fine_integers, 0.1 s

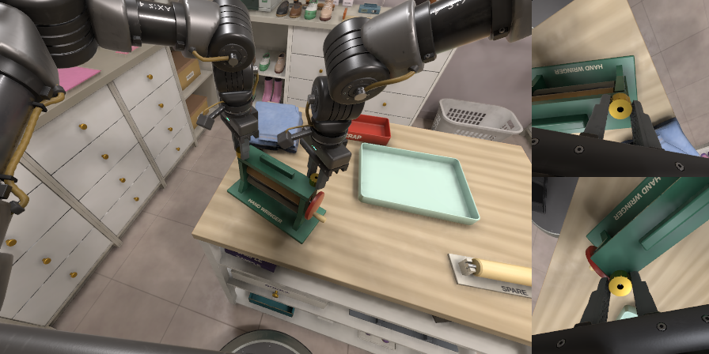R 490 -74 168, 0 0 -100, 87 50 0, 29. L 567 117 169, 0 0 -100, 80 60 0, 29. Base. Camera 128 8 586, 64 7 -76, 10 -99 0
49003,-7389,16813,15759,27173,-62,2875,56684,11739,16862,-13984,-28084,-12,2865,0,0,0

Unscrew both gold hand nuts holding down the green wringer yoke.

49025,-7396,17090,8465,30294,50,2713,56606,11628,17129,-6521,-30760,-67,2501,1,0,0
